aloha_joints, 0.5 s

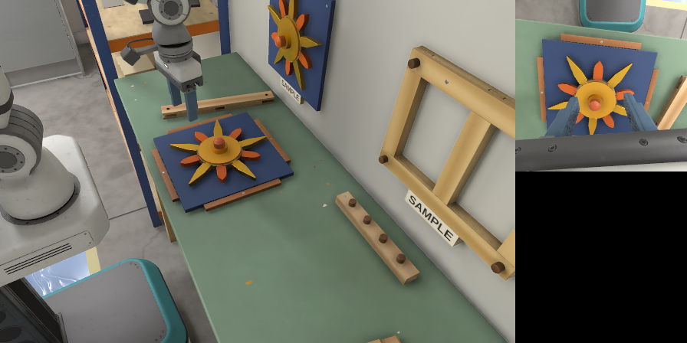R joints 11 -3 127 0 56 162, 400 -69 167, -1 0 -100, -11 99 0, 60. Torso joints 449. Camera 192 -730 639, 36 61 -70, 86 -51 0
[0.200, -0.048, 2.222, -0.001, 0.971, 2.828, 0.54, 0.449]

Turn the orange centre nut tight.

done
